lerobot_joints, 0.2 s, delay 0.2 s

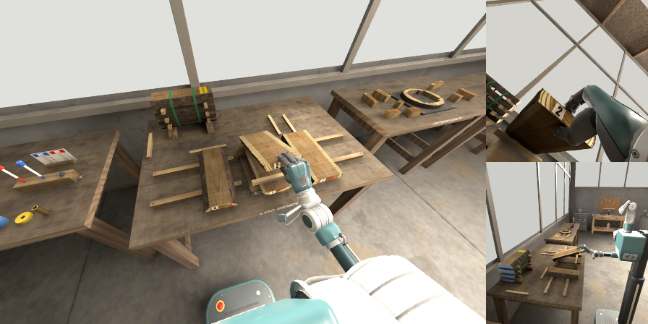R joints -29 29 7 120 34 22 -14, 466 -261 201, 97 3 -24, 23 14 96, 22, tips 20 16 125, 21 54 124, 7 52 121, -10 43 56, -22 42 51. Torso joints 732. Base. Head -15 50. Camera 125 -25 649, 62 -16 -77, -26 -97 0
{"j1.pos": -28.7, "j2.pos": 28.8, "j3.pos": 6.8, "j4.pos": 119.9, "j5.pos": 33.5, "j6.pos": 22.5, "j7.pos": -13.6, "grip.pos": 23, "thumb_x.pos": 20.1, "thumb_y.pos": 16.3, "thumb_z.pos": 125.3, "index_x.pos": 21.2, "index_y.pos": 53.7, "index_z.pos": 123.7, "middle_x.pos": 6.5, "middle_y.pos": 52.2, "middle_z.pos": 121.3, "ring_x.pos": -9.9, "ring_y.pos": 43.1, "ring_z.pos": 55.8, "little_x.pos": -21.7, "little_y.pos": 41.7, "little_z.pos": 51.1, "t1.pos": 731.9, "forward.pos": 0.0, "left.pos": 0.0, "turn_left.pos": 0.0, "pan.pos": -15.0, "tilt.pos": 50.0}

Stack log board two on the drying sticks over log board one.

{"j1.pos": -26.8, "j2.pos": 26.2, "j3.pos": -1.5, "j4.pos": 104.0, "j5.pos": 29.5, "j6.pos": 44.3, "j7.pos": -9.0, "grip.pos": 7, "thumb_x.pos": 18.5, "thumb_y.pos": 59.0, "thumb_z.pos": 111.1, "index_x.pos": 19.4, "index_y.pos": 33.6, "index_z.pos": 112.8, "middle_x.pos": 4.1, "middle_y.pos": 35.9, "middle_z.pos": 109.9, "ring_x.pos": -10.1, "ring_y.pos": 43.3, "ring_z.pos": 55.6, "little_x.pos": -21.4, "little_y.pos": 41.7, "little_z.pos": 51.0, "t1.pos": 732.2, "forward.pos": 0.0, "left.pos": 0.1, "turn_left.pos": 0.0, "pan.pos": -15.0, "tilt.pos": 50.0}
